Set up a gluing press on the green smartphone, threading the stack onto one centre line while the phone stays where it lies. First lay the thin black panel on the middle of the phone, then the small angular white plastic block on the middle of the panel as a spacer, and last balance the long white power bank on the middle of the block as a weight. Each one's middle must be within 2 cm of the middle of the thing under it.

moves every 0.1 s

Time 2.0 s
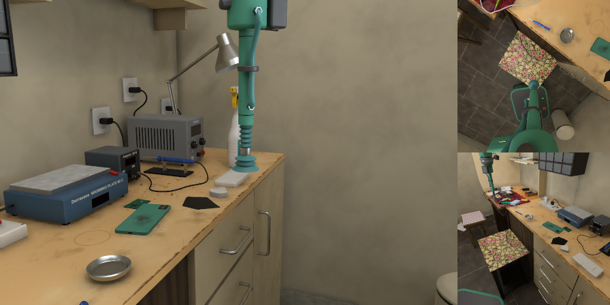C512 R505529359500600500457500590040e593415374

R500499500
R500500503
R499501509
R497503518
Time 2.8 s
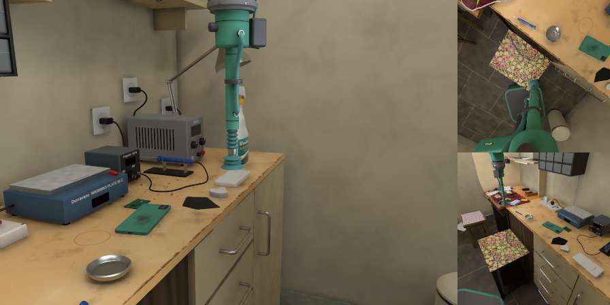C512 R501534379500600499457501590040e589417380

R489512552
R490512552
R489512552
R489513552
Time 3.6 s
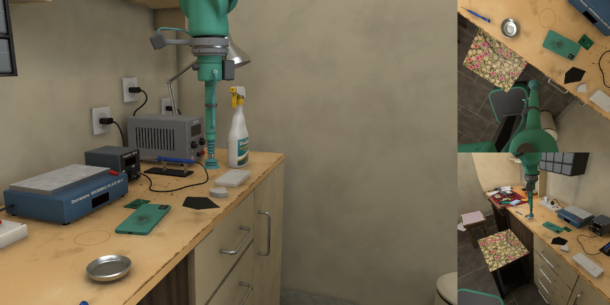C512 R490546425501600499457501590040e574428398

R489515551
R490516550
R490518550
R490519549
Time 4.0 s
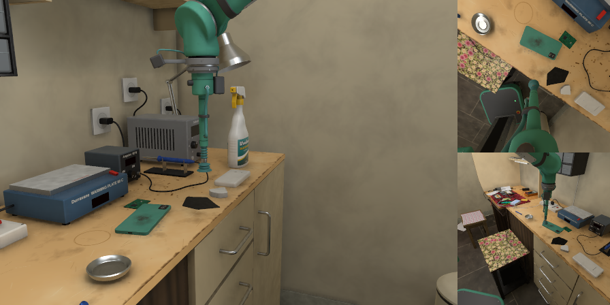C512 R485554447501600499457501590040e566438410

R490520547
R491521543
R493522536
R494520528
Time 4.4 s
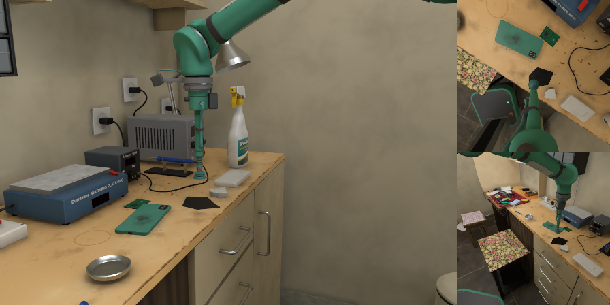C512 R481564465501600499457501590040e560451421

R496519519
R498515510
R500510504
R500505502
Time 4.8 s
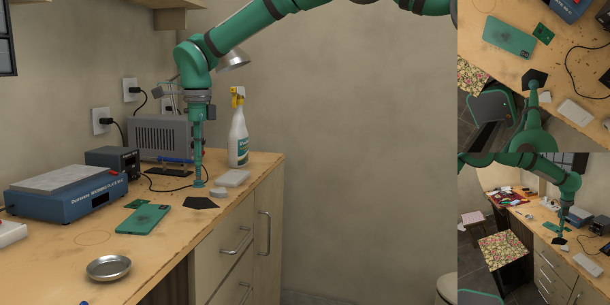C512 R480570469500600500457500590040e557458425

hold
hold
hold
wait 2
R501498499
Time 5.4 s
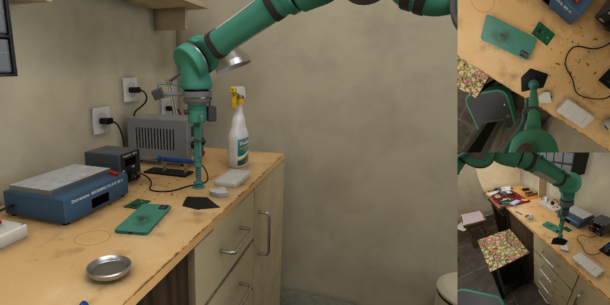C512 R480571469500600500457500590040e557458425

R501497499
hold
hold
R501500499500500500460
R501503499
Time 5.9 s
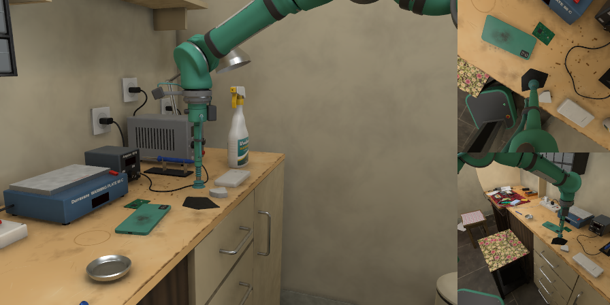C512 R480570469500600500457500590040e557458425

R501508499
R500514499
R500517499
R500515499
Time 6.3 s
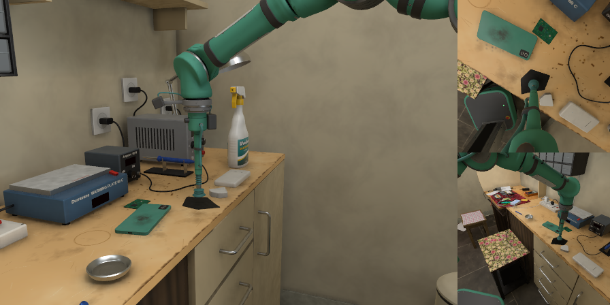C512 R480575469500600500457500590000e556461425

R500511500
R501508500
R501506499
R501503499
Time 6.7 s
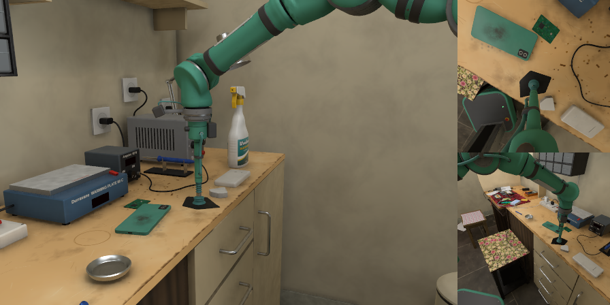C512 R480580469500600500457500591000e555463426

hold
hold
R500496500
R500490499
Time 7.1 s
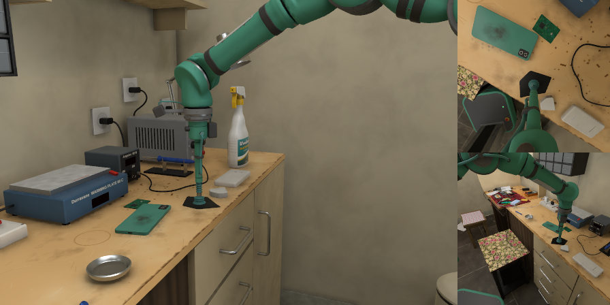C512 R480580469500600500457500590000e555463425

R496480496
R490474491
R479473481
R470478471
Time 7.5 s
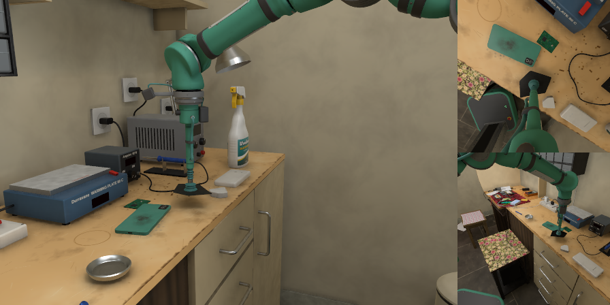C512 R474569463500600500457500591000e555460422

R464486466
R463493466
R467500469
R471504473
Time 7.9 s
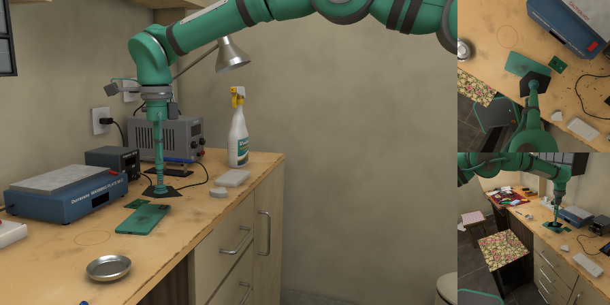C512 R460567450501600500457500590000e547468415

R477508479
R483510485
R490509492
R496507497
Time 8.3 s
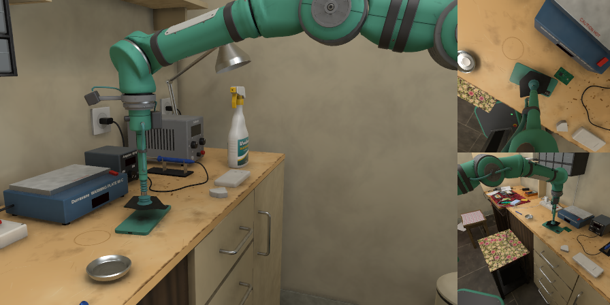C512 R453571442500600500457500590000e542477412

hold
R500501499
hold
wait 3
R500499501
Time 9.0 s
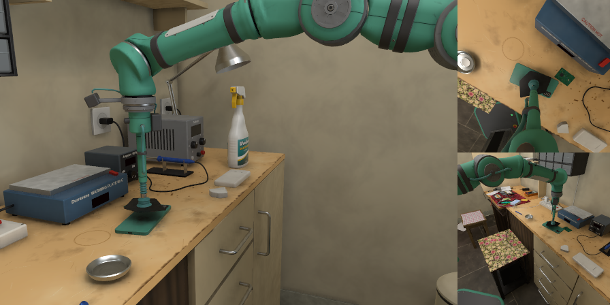C512 R453572442500600500457500590000e542477412

R499500501
R499500501
hold
hold
hold
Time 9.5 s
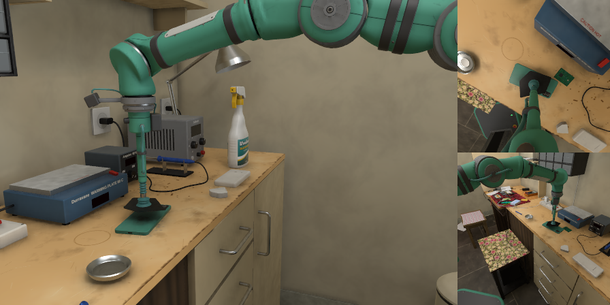C512 R452572442500600500457500590000e542478412

R500503500
R500507499
R500510499
R500510500
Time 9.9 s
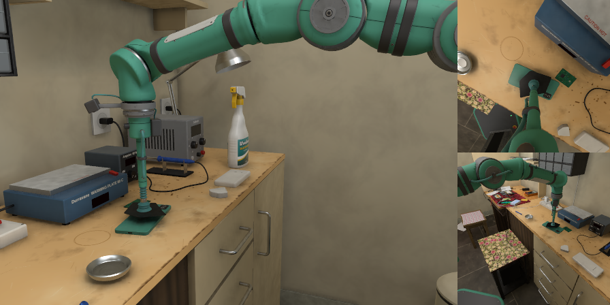C512 R452575442500600500457500590000e542479412

R500509500
R500507500
R500505500
R500504500500500500530
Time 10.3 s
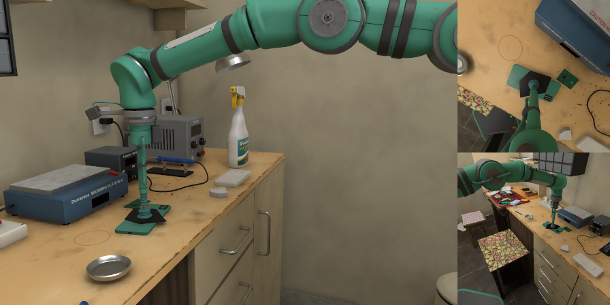C512 R453579442500600500457500591000e541481412

R500502500
hold
hold
hold
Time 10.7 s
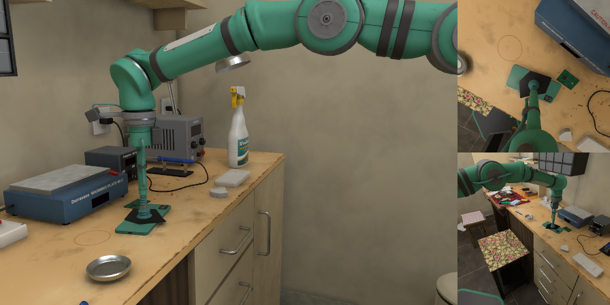C512 R452579442500600500457500591040e541481412

hold
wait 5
R502499499
hold
hold
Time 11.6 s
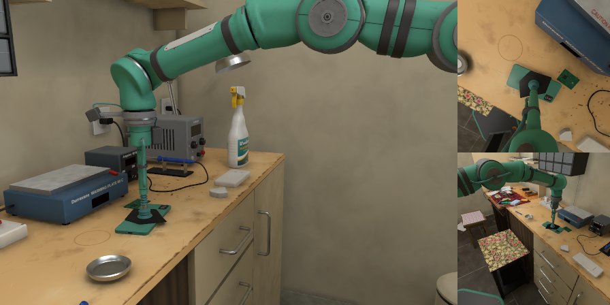C512 R453579442500600500457500591040e541480412

hold
R500495500
R501489501
R505481505
R511475511
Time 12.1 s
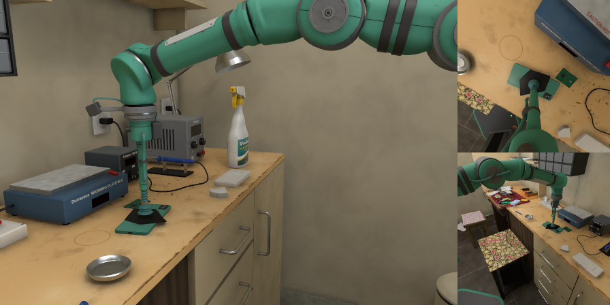C512 R453576442500600500457500590040e542478412

R521474519
R528477527
R533481532
R534485534
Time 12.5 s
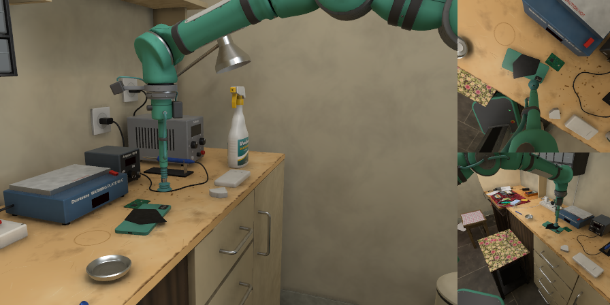C512 R464566454500600500457500591040e550464417

R535488534
R535491535
R535495534
R533497532
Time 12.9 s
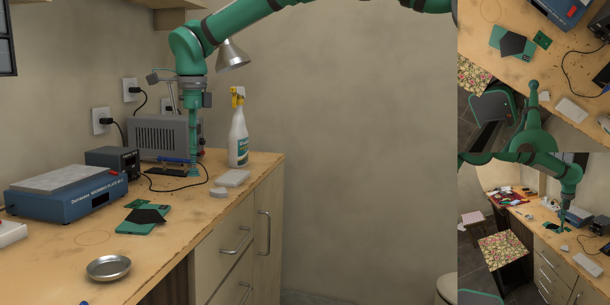C512 R479562470500600500458500591040e558456424

R529500529
R525503524
R519506518
R514507513
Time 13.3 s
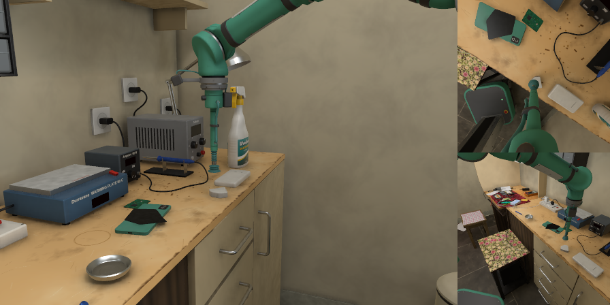C512 R489564481500600500457500590040e564454430

R509507507
R504505503
R501503500
hold
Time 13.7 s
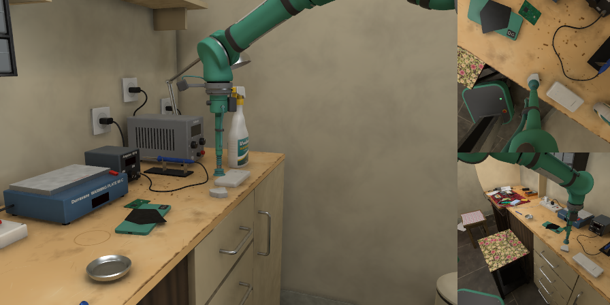C512 R492567483500600500457500590040e564454431

hold
hold
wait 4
R500503499500500500460
R500509500
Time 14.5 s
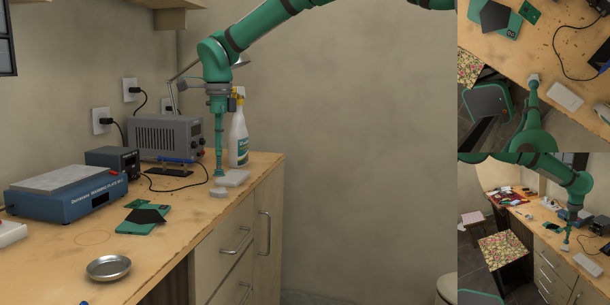C512 R492567483500600500457500590040e564455431

R501515500
R501517500
R500515500
R500511499
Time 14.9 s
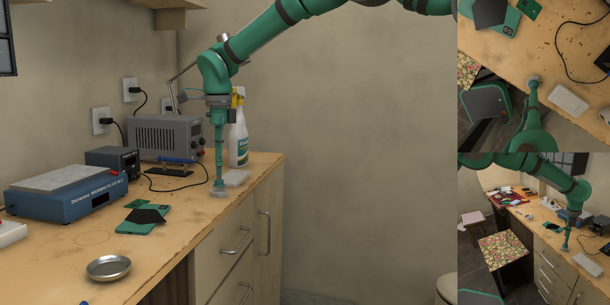C512 R492574483501600500458501591000e562458432

R500508499
R501506499
hold
R500501500
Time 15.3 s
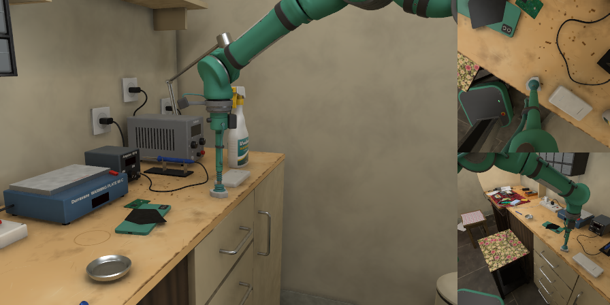C512 R492577483500600500457500591000e562460432

hold
hold
R499496500
R499491500
R496482497
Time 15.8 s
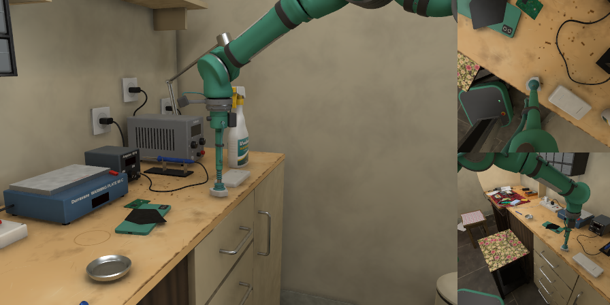C512 R492576483500600500457500591000e562459432

R491476491
R482474482
R473477473
R467482467
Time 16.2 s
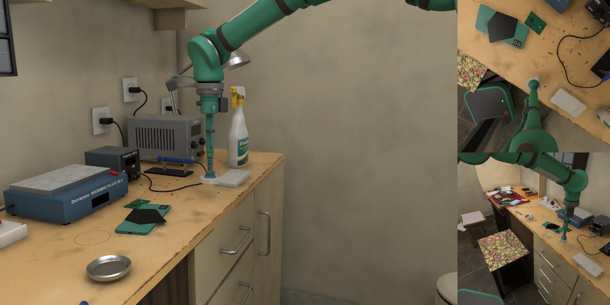C512 R485565476500600500457500591000e560456427

R466488465
R465493464
R464497464
R465501464
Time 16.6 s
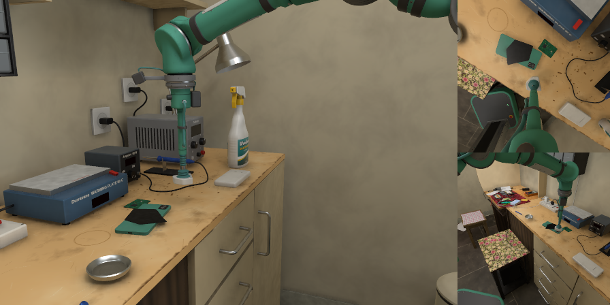C512 R470561460501600500457500590000e553460419

R466504466
R470506470
R475508475
R481510481
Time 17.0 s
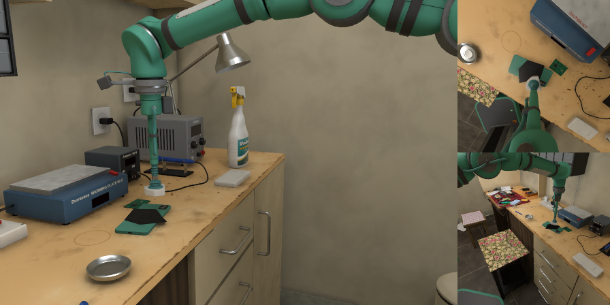C512 R458563447501600500457500591000e545470413

R486511487
R492509493
R496507497
R498503499500500501500
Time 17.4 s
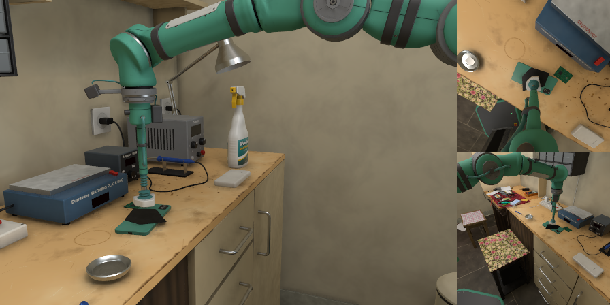C512 R453568442500600500458500591000e543475412

hold
hold
hold
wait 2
R499500501
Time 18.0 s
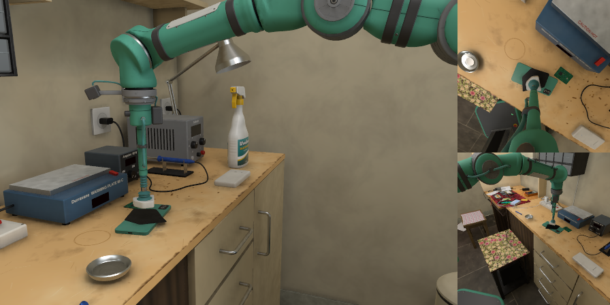C512 R453568442500600500457500591000e543475411

R499501501
R499501501
hold
hold
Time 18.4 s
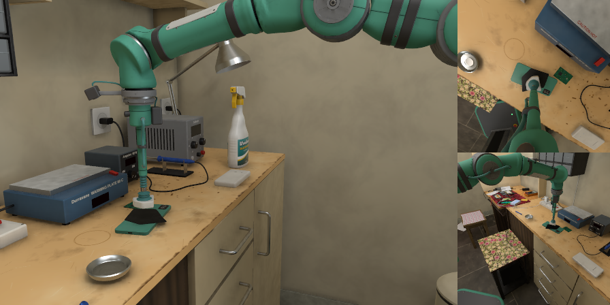C512 R453568442500600500458500591000e543475412

hold
R500503500
R500507500
R499510500
R499511500
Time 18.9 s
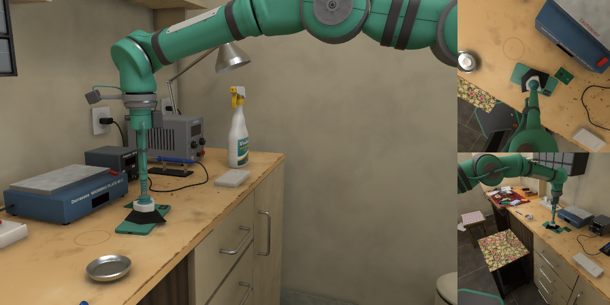C512 R453571442500600500458500591000e542477412

R499510499
R499508499
R499505500
R500504501500500500530
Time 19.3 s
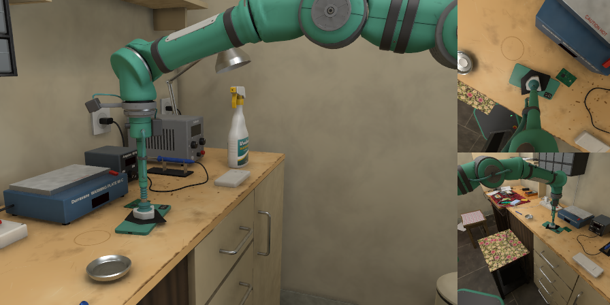C512 R453575442500600500457500591000e542478412

hold
R500502500
hold
hold
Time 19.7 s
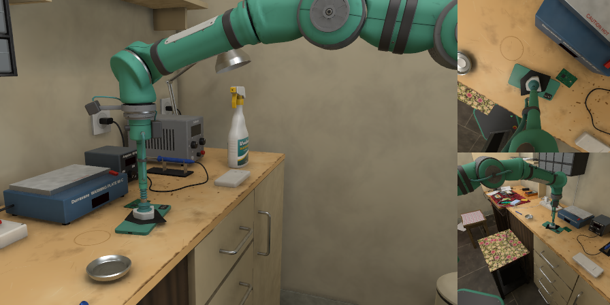C512 R453576442500600500458500591040e542478412

hold
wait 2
R501494500
R502488501
R506480508
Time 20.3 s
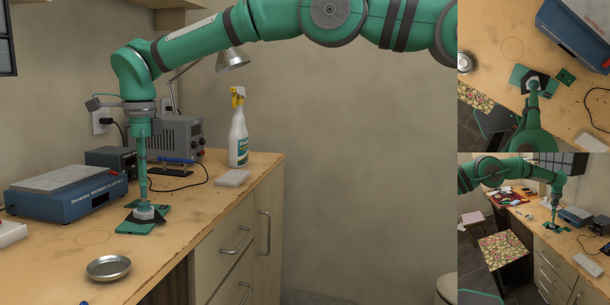C512 R453574442500600500457500590040e542477412

R512475518
R520476529
R526480538
R529484543
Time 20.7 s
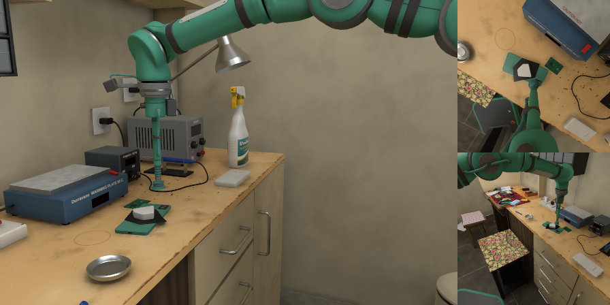C512 R460564454500600500457500591040e548469417

R530488544
R531491544
R531493544
R530494544
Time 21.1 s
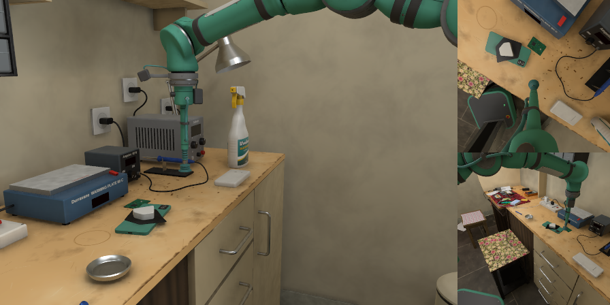C512 R471561472499600500458500591040e555464427

R530497544
R530498545
R530499545
R530501544
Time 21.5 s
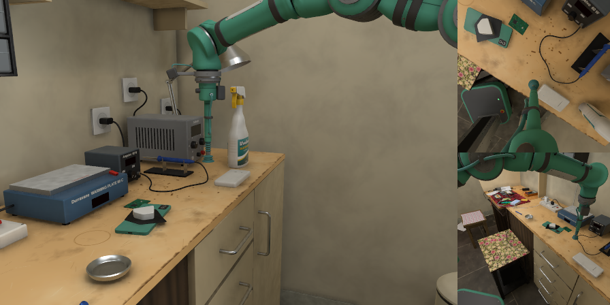C512 R486560494500600499458500591040e561465437

R529503542
R526505538
R522506533
R517508525
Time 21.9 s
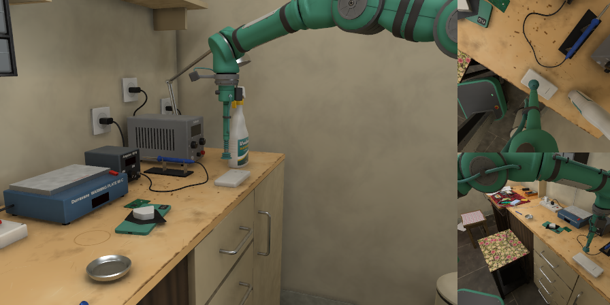C512 R496562510500600499457500591040e565470446

R512509518
R507508510
R503506504
R501502501
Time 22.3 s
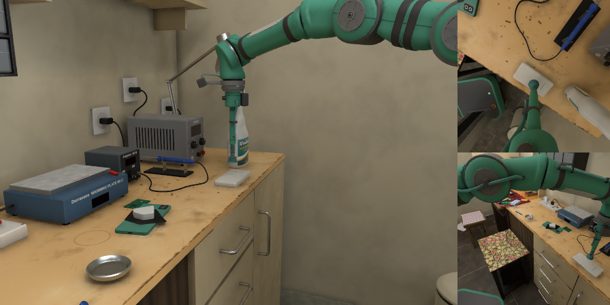C512 R500566517500600500457500590040e567475449

hold
R501499499
hold
R500499499500500500460
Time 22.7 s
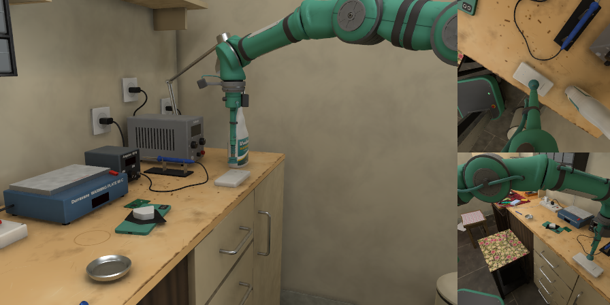C512 R500567517500600500458500591040e567474449

R500503500
R501508500
R501514500
R501518500
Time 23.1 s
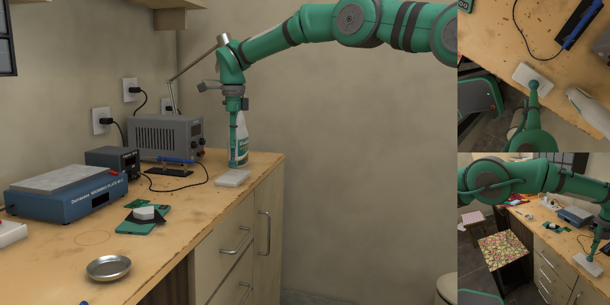C512 R500570518500600500457500591000e566477450

R501517499
R500511499
R500507499
R500505500
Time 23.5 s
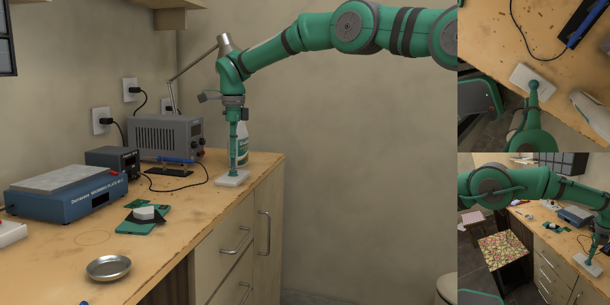C512 R500577517500600500458500591000e566479450

R500503500
hold
hold
R500499500
R500493500
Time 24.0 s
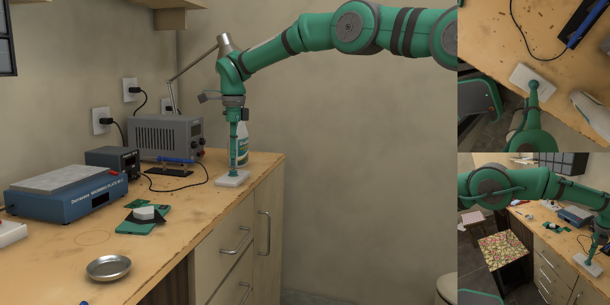C512 R501577517500600500458500591000e566480450

R497483496
R493475491
R486472480
R479474470
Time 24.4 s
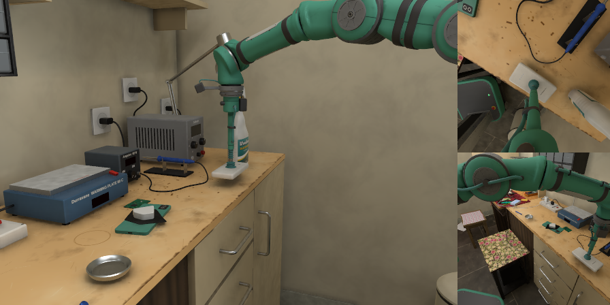C512 R498568513500600500458500591000e565473447

R475478463
R474483460
R473487459
R472490459
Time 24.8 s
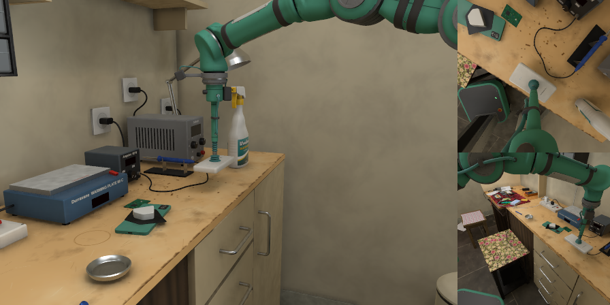C512 R487560496500600500458500591000e561465437

R472492458
R472493458
R472496458
R472498458
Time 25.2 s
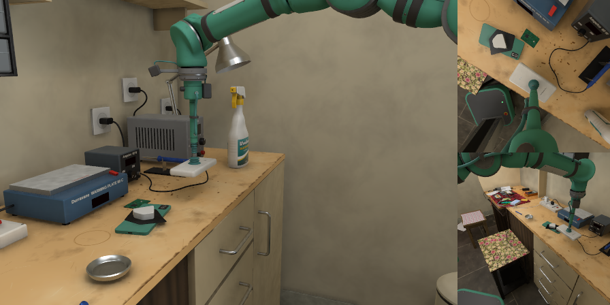C512 R475558477500600500458500591000e555464428

R472499458
R472500458
R472502459
R473504461
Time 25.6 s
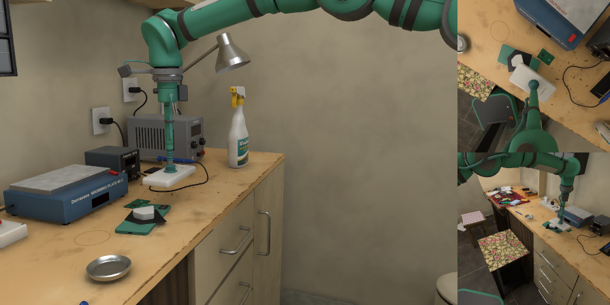C512 R464558460500600500458500591000e549467419

R477506466
R480507471
R485508478
R489510484
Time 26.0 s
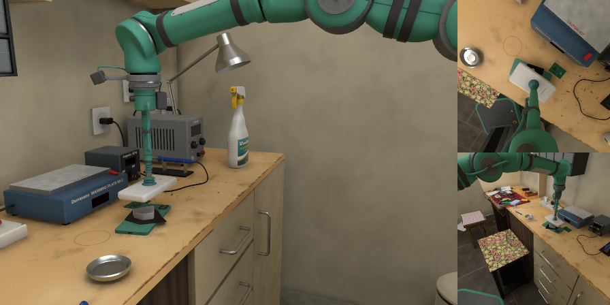C512 R455562445500600500458500591000e544473413

R493508491
R497506497
R499503500
hold
